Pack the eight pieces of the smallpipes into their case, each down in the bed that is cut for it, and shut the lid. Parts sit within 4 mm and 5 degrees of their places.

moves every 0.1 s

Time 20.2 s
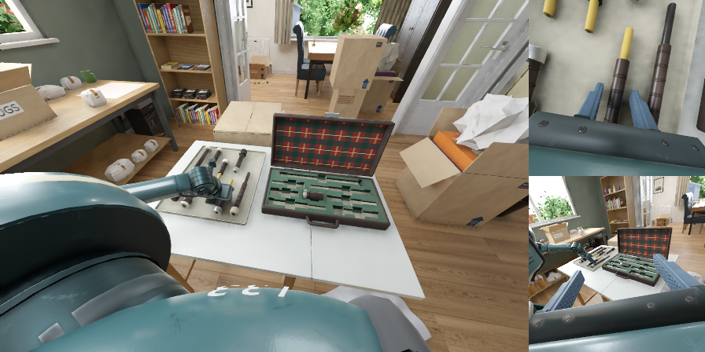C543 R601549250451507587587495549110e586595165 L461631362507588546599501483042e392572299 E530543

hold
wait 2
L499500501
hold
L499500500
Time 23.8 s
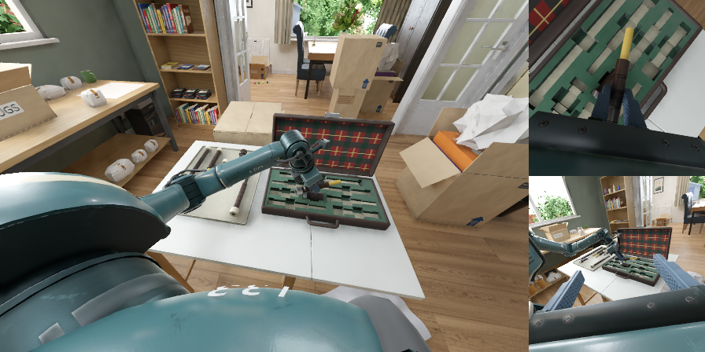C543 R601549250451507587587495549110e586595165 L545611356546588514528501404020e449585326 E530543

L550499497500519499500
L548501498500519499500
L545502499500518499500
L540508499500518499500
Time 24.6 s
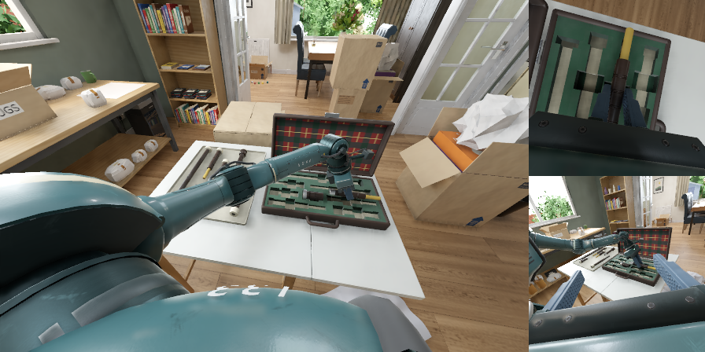C543 R601549250451507587587495549110e586595165 L574620355548587493484501401020e481576325 E530543

L501507501
hold
hold
hold
L500502500
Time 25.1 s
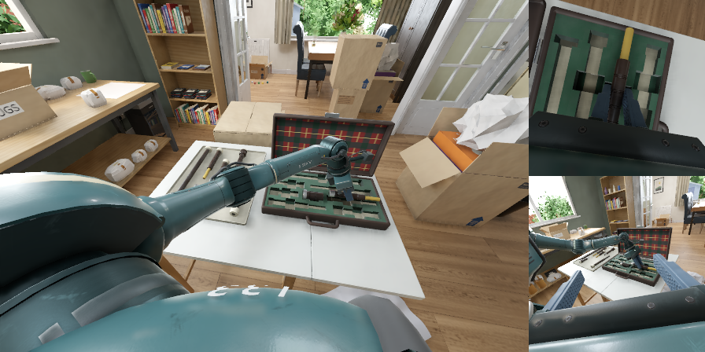C543 R601549250451507587587495549110e586595165 L574621355548587493484501401020e482577324 E530543

L500504499500500499500
L499505498
L499505499
L500505500
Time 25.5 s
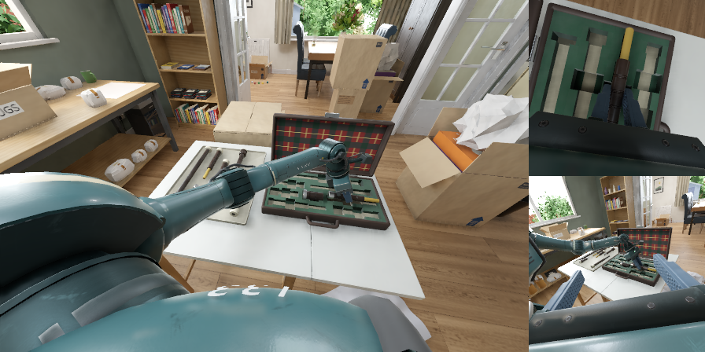C543 R601549250451507587587495549110e586595165 L574623355549587493485501401020e481578324 E530543

L500505500
L500505499
L500506500
L500505500
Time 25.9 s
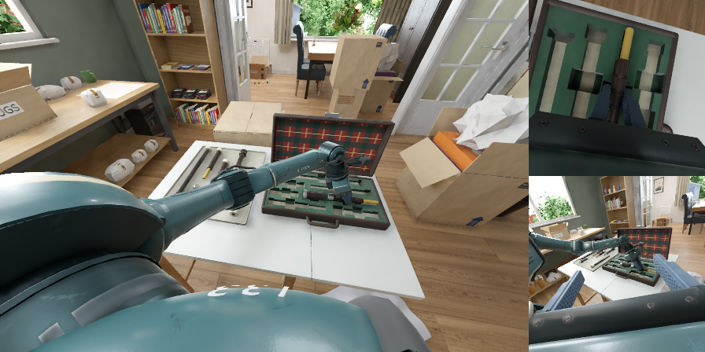C543 R601549250451507587587495549110e586595165 L574625355549587493484501401020e481578323 E530543

L500505500
L500504500
hold
hold
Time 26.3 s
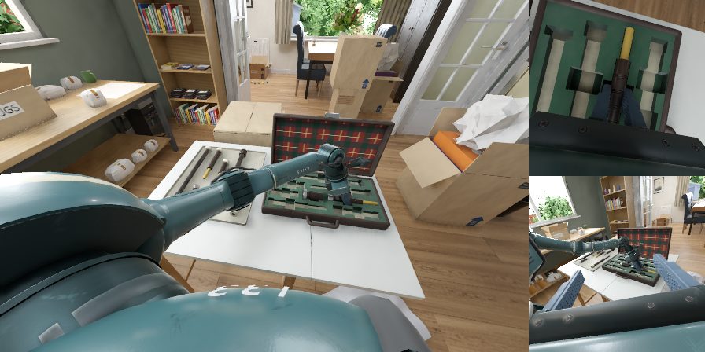C543 R601549250451507587587495549110e586595165 L574627355549587493484501401020e481579323 E530543

hold
hold
L500501500
hold
hold
L500502500499500500514
L500502500499500500505
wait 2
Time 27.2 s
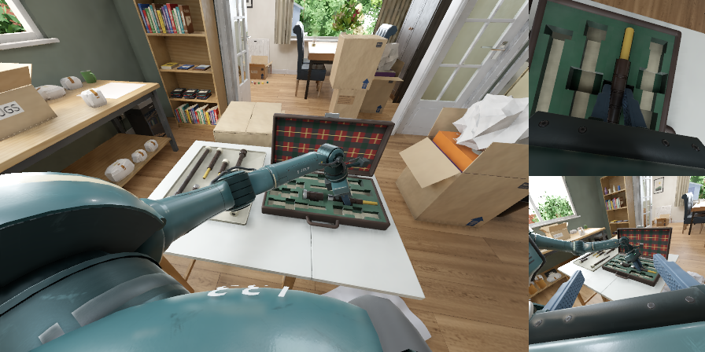C543 R601549250451507587587495549110e586595165 L574627355550587493484500401020e481579323 E530543

hold
hold
L500501500
hold
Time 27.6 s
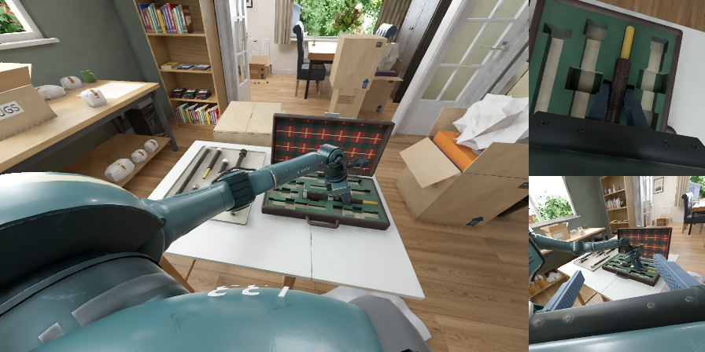C543 R601549250451507587587495549110e586595165 L574627355549587493484500401025e481579323 E530543

hold
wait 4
L500499500
hold
hold
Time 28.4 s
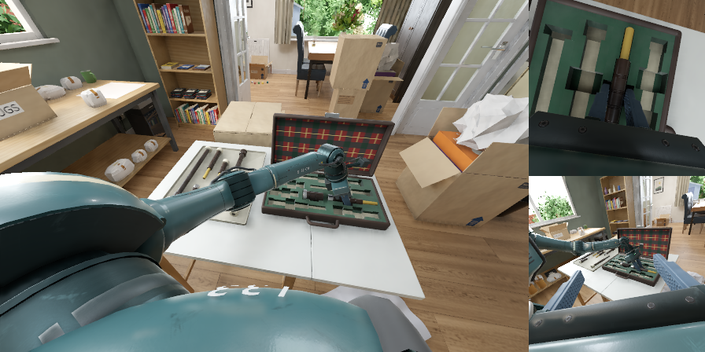C543 R601549250451507587587495549110e586595165 L574627355549587493484500401025e481579323 E530543

hold
L500491500
L498480501500499500518e497498503
L490468505501496500500
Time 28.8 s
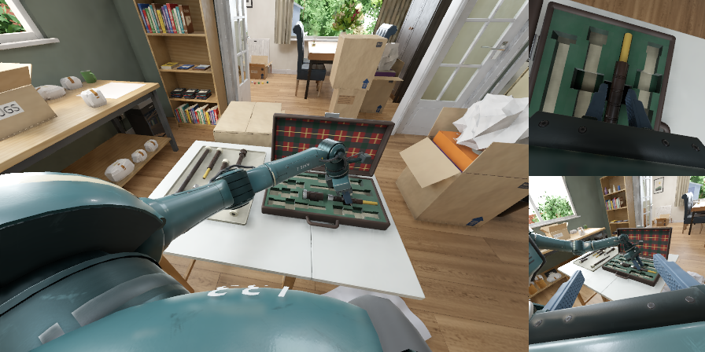C543 R601549250451507587587495549110e586595165 L573621355549587493486500401035e481578324 E530543

L480465509500492500500
L467474515500486499500
L457488518500482499500
L451497519500481499500
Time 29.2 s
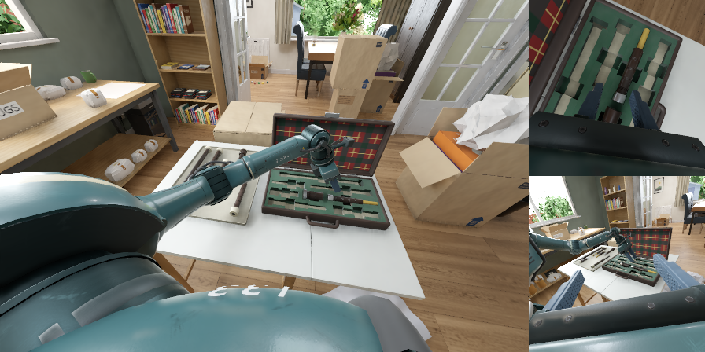C543 R601549250451507587587495549110e586595165 L558612362551586505507501400043e467579328 E530543

L450500519500481499500e454512498
L449502519500481499500
L448502518500481499500
L446501518500480499500
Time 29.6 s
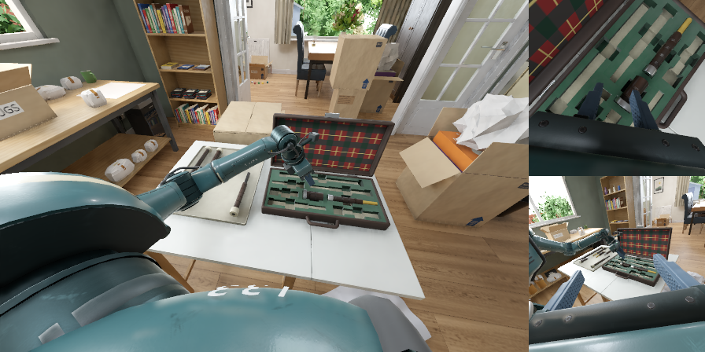C543 R601549250451507587587495549110e586595165 L536612369549585519535501406043e447583326 E530543

L445501518500480499500
L445501518500481499500
L445502518500481499500
L445502518501481499500
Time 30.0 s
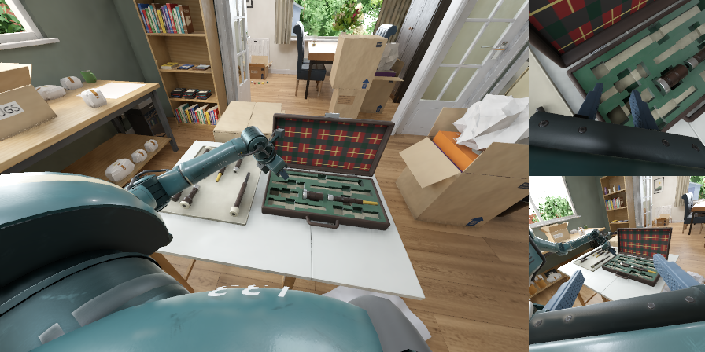C543 R601550250451507587587495549110e586595165 L513613377543584533560500420043e428583322 E530543

L444501518501480500500e464495486
L444501517500480500500
L444501517500481499500
L444501518501481499500
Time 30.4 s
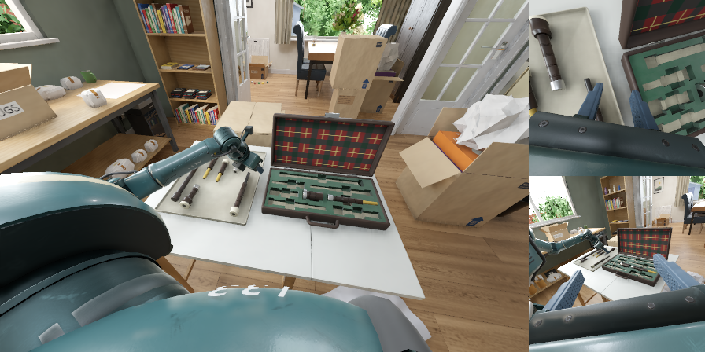C543 R601550250451507587587495549110e586595165 L488613384533583544580500441043e413579316 E530543

L445501518501481500500
L446501518501480500500
L446502518501480500500
L449505518501481500500
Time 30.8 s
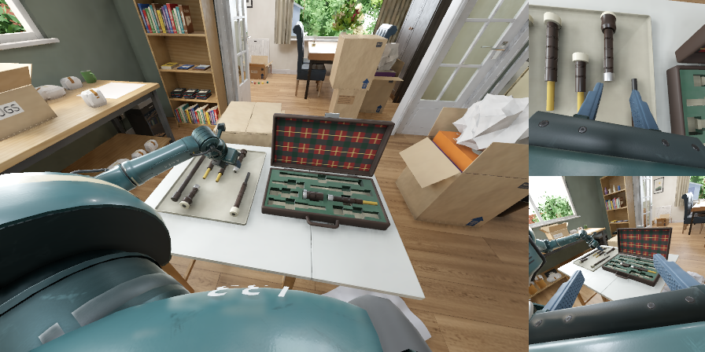C543 R601549250451507587587495549110e586595165 L465613392519583553594500466043e402573311 E530543

L454507516501483500500
L466509512501487500500
L477509508501491501500
L489506504
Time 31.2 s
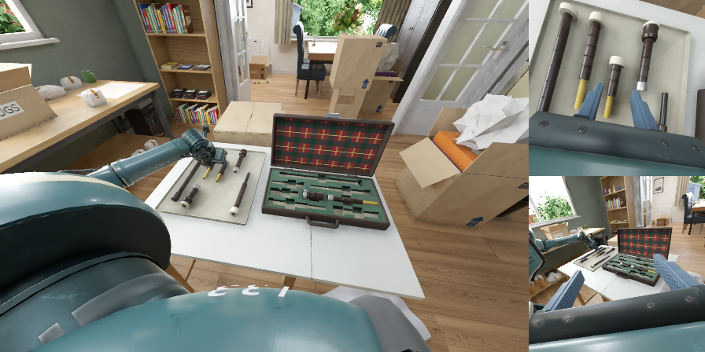C543 R601549250451507587587495549110e586595165 L452617396510582556598500483043e398571308 E530543

hold
L500500500500500500500
hold
L500501500
L501505503
L501511506
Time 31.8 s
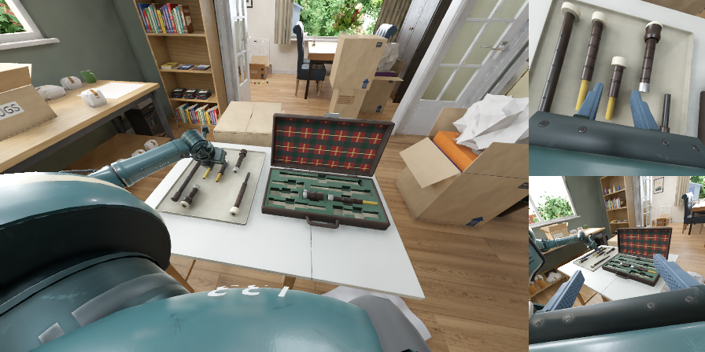C543 R601550250451507587587495549110e586595165 L452618397510582556598500483043e399572309 E530543

L501518510
L502522513
L502521512
L502517510
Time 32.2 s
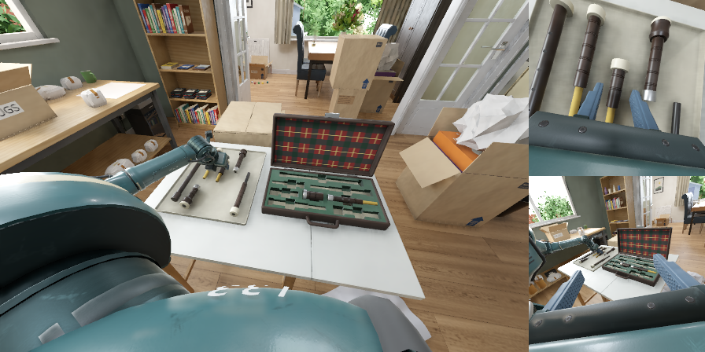C543 R601550250451507587587495549110e586595165 L453626402510582556598500483043e404577310 E530543

L501513507
L501510505
L501506502
hold
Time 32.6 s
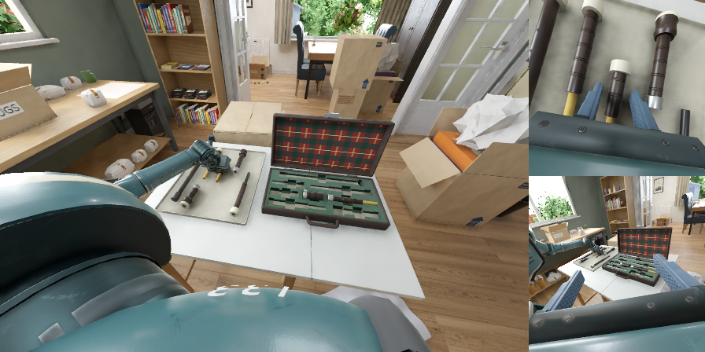C543 R601550250451507587587495549110e586595165 L453631404510582556598500483043e407579311 E530543

hold
L500500500500500499471
hold
hold
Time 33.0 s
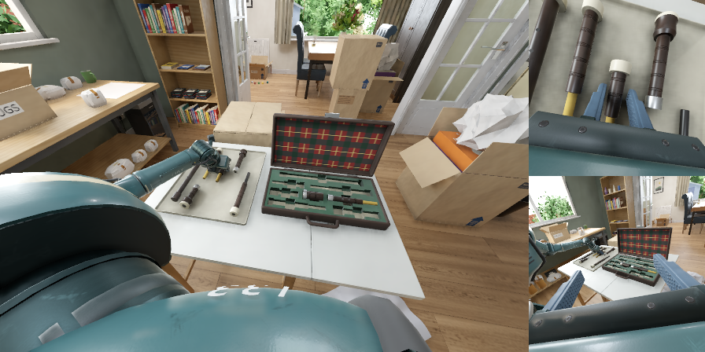C543 R601550250451507587587495549110e586595165 L453631404510582556598499483028e406579311 E530543

hold
hold
hold
L500499500
L500491500500500500504
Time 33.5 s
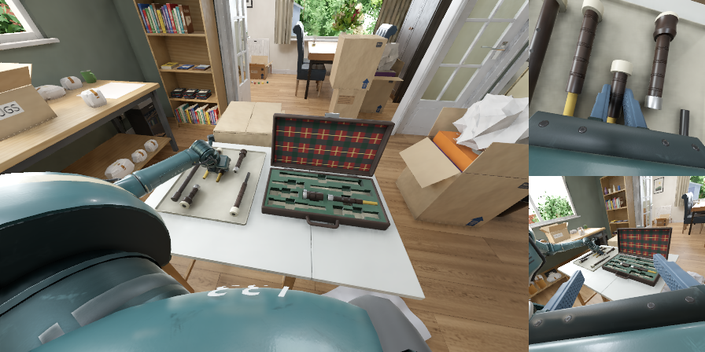C543 R601550250451507587587495549110e586595165 L453631404510582556598500483021e406579311 E530543

L500480500500501500500
L502466499500505500500
L506460498500509500500
L511466496499514500500
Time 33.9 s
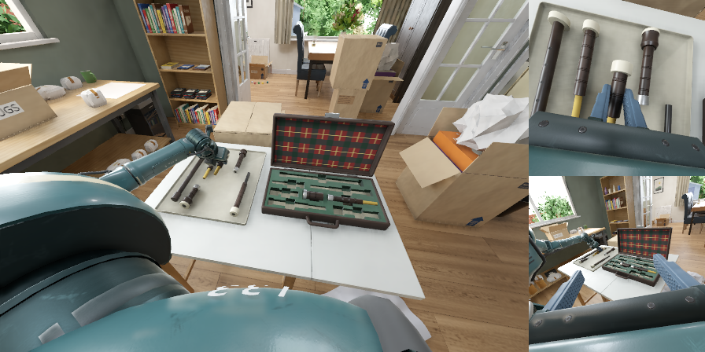C543 R601549250451507587587495549110e586595165 L454618404514582556597500476021e403574312 E530543

L515478494499518501500
L520488492499519500500
L524493490499519500500
L530497488499519500500
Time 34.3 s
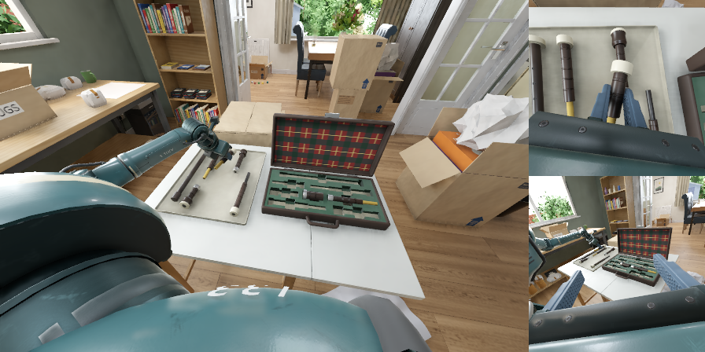C543 R601549250451507587587495549110e586595165 L462612400527583549587500451021e403571313 E530543

L535498487499520500500
L541500485499520500500
L545500483499519501500
L550500481499519501500
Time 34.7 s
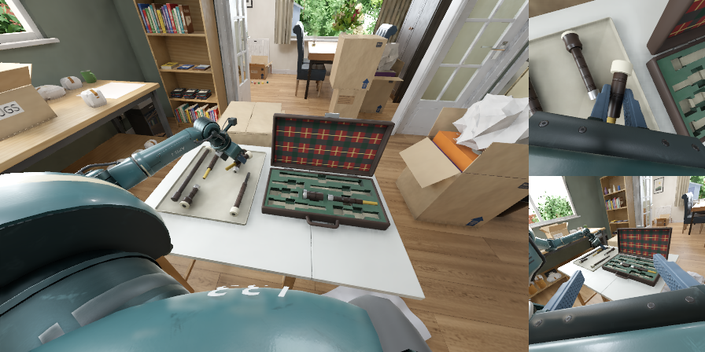C543 R601549250451507587587495549110e586595165 L477611395538583540572500431021e409574317 E530543

L552499481499519500500
L552500481499520500500
L551500481499520501500
L548500482500519501500
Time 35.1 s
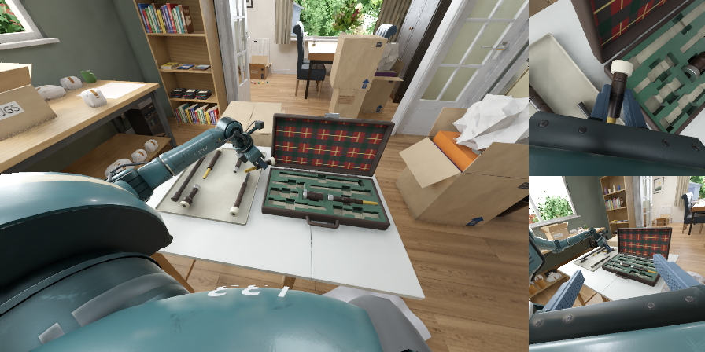C543 R601549250451507587587495549110e586595165 L501611386547585525546500411021e421578322 E530543

L545500482500519501500e532507510
L538501484499519501500e531505509
L533501487499519500500
L527503489500519500500
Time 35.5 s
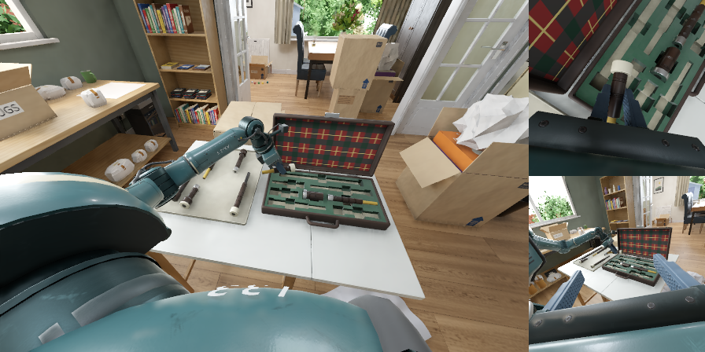C543 R601549250451507587587495549110e586595165 L517612380551585512523500403021e434580326 E530543

L522507490500519501500
L516513492500518501500
L512517494500517501500
L508519495500513500500
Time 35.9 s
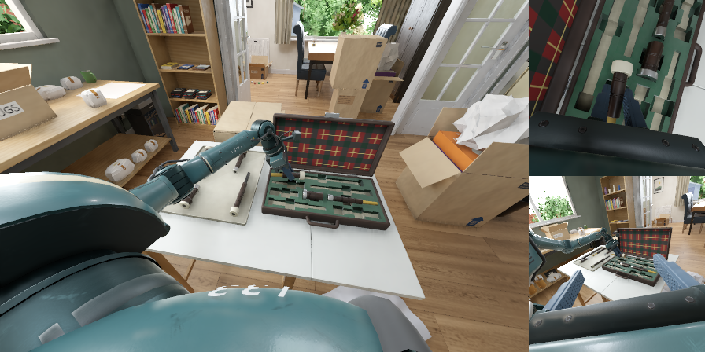C543 R601549250451507587587495549110e586595165 L526617376551586496493500400021e443580328 E530543

L504517497500508500500
L501511499500504500500
hold
hold
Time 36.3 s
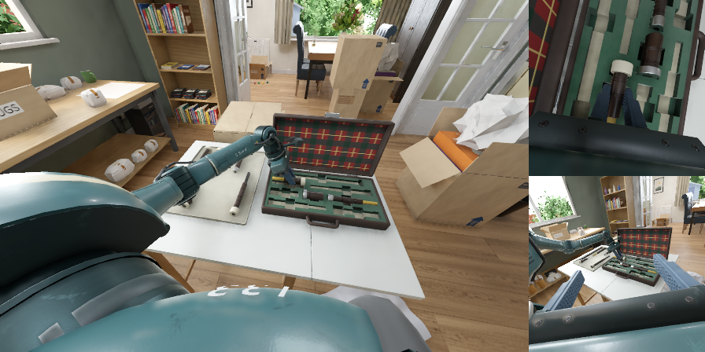C543 R601549250451507587587495549110e586595165 L527622375551586492485500401021e445580328 E530543

hold
L500501500500500501500
L500503500
L501504500
L500505500
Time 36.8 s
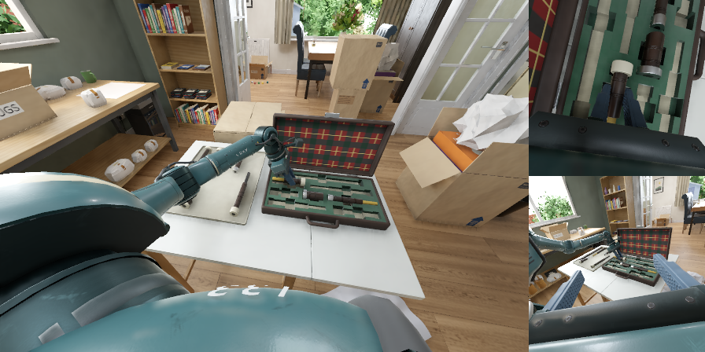C543 R601549250451507587587495549110e586595165 L527623375550586492485500401021e445580328 E530543

L500505500
L500505500
L500504500
L500504500
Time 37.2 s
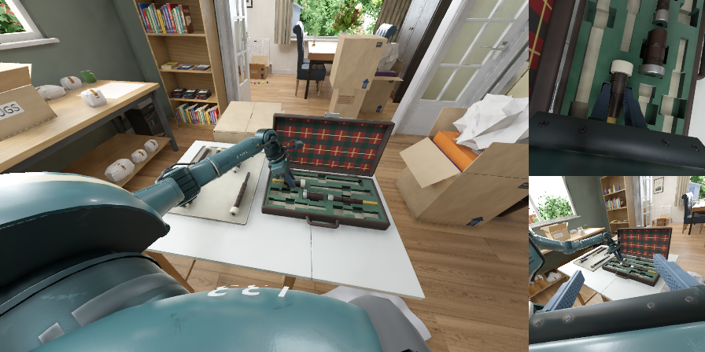C543 R601549250451507587587495549110e586595165 L527625375550586492485500401021e446581328 E530543

L500504500
L500504500
L500503500
L500502500
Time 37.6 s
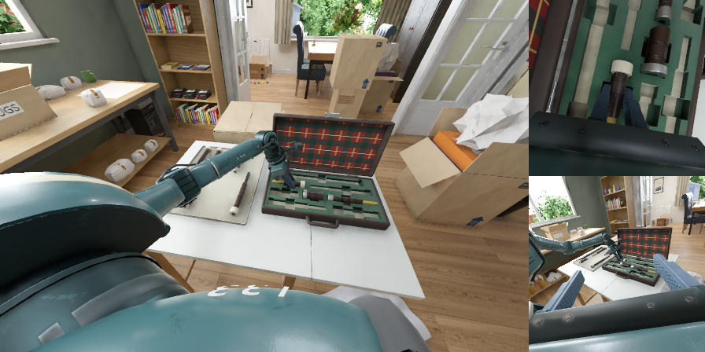C543 R601549250451507587587495549110e586595165 L527626375550586492485500401021e446582328 E530543

hold
hold
hold
L500500500500501500515
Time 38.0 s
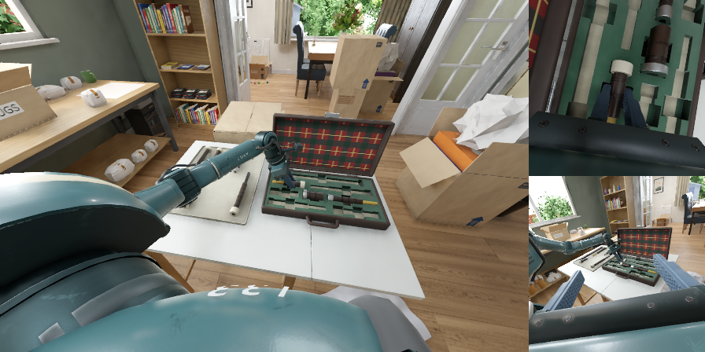C543 R601549250451507587587495549110e586595165 L527627375550586492485500401022e446582328 E530543

L500500500500501500505
hold
hold
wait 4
L499491500500499500500
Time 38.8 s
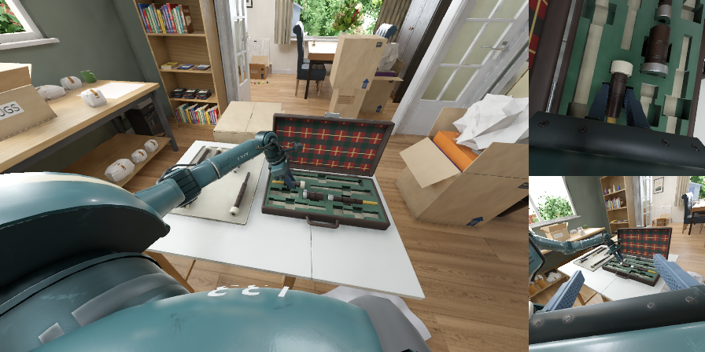C543 R601549250451507587587495549110e586595165 L527627375550586492484500401026e446582328 E530543

L498480500500498500516
L493469498500494500500
L487466496500490500500
L481475495500485499500e472500495
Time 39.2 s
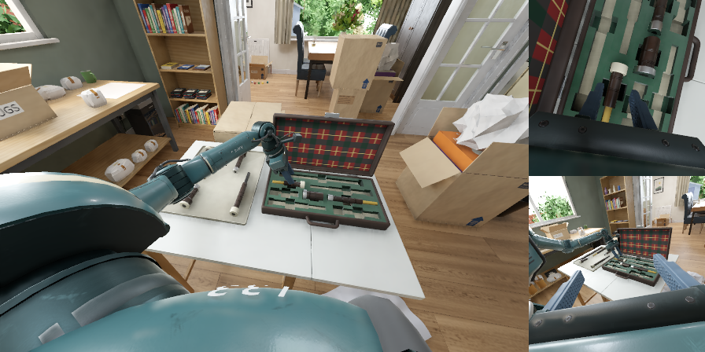C543 R601549250451507587587495549110e586595165 L525617375550586495490500400041e440579328 E530543

L477487495500482499500e469504490
L475495495500481499500
L475497495500481499500
L475499496500481499500
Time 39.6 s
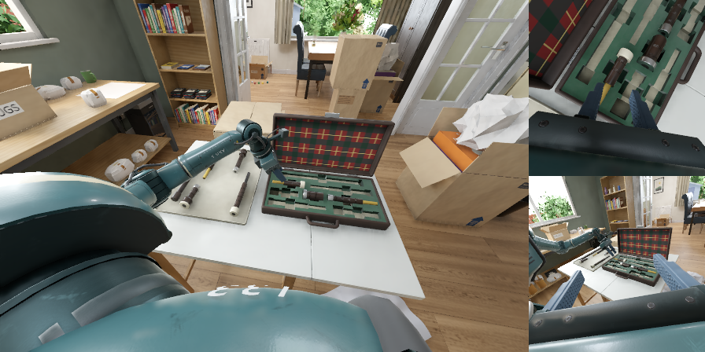C543 R601549250451507587587495549110e586595165 L514611372551586510520500402042e427580324 E530543

L475500497500481499500
L475500498500482499500
L474501498500482499500
L473501498501481499500
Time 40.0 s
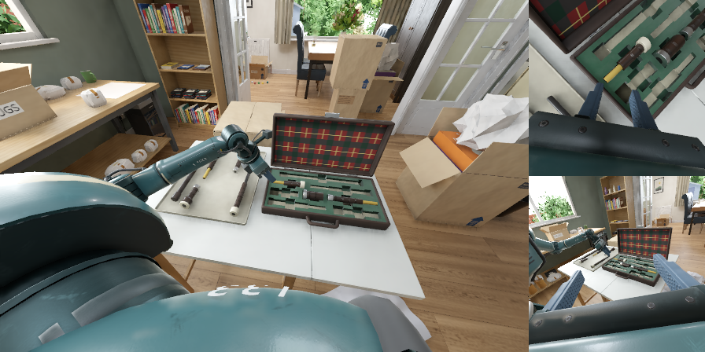C543 R601549250451507587587495549110e586595165 L503611371547585524546500411042e415579318 E530543

L473501499501481499500
L473500499501481499500
L473500500500481499500
L473500500500481500500
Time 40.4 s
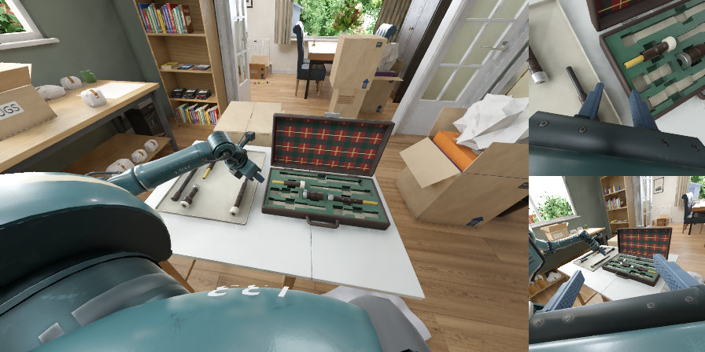C543 R601549250451507587587495549110e586595165 L492611371540584537569500427042e405576313 E530543

L473500500501481500500
L472500500501481500500
L472501500501481500500e487494489
L471501501501481500500e487494489
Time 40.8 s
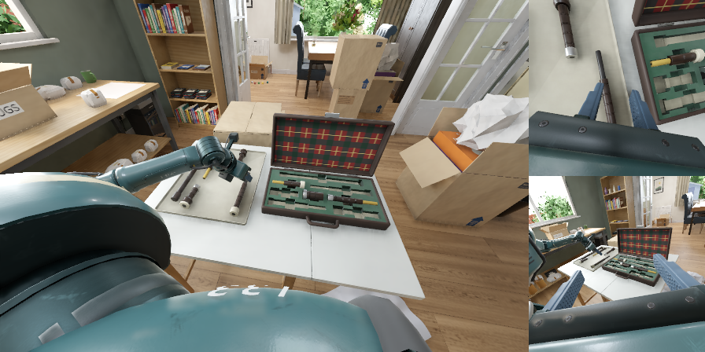C543 R601549250451507587587495549110e586595165 L480612370528583548586500449042e399572308 E530543

L469500501501480500500
L464500500501480500500
L460501500501482500500
L464501499501488500500e480462493
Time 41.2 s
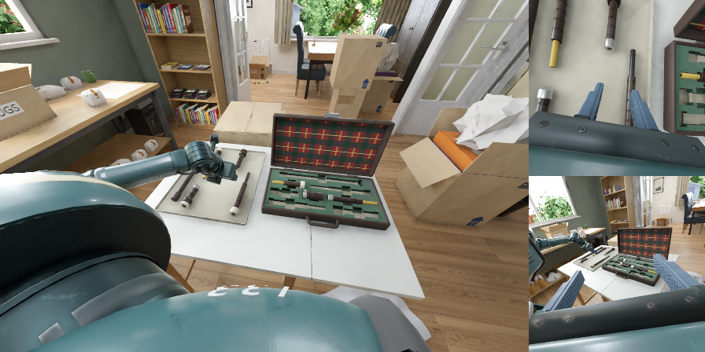C543 R601550250451507587587495549110e586595165 L465612371514582555597500475042e392565303 E530543

L472500499500494500500e483455497
L481499499e489475494
L481500498500498500500e493516479
L477502497500497500500e493535469
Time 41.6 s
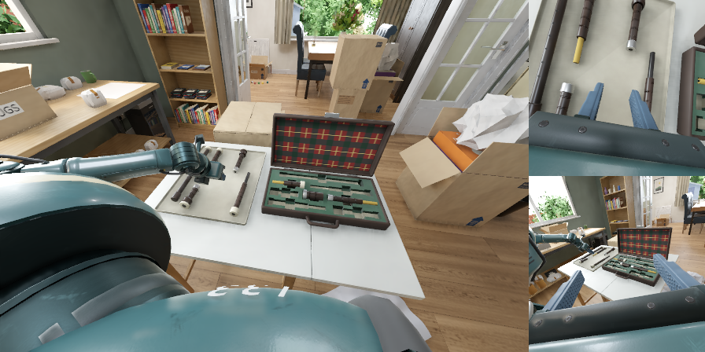C543 R601550250451507587587495549110e586595165 L455611370511582556598500481042e386557299 E530543

L465502494e492536457
L456501491500499500500e491528449
L452504483e494527441
L457506477
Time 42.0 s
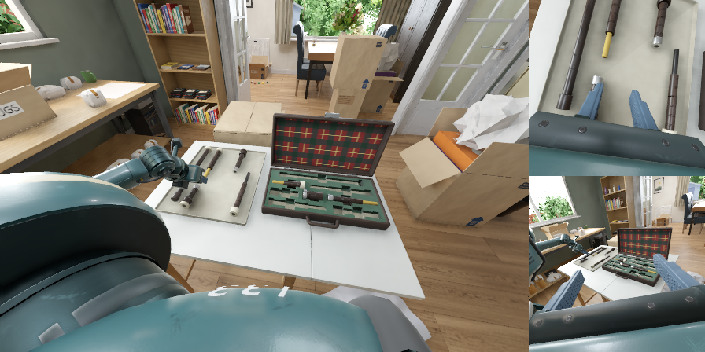C543 R601549250451507587587495549110e586595165 L440612367510582556599499483042e383571278 E530543

L470508478
L483509484
L493507491
hold
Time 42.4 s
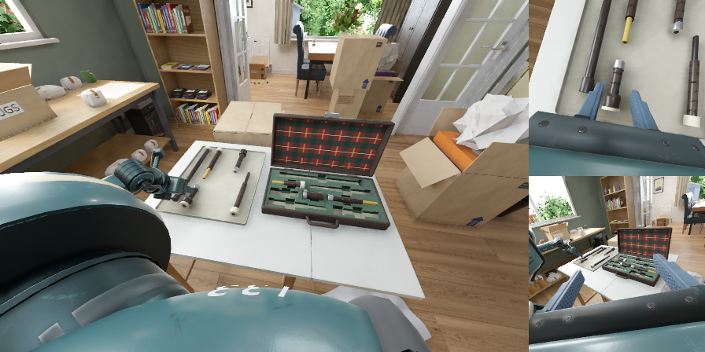C543 R601549250451507587587495549110e586595165 L429616358510582557599500483042e383574264 E530543

hold
hold
L500500500
hold
L500504502
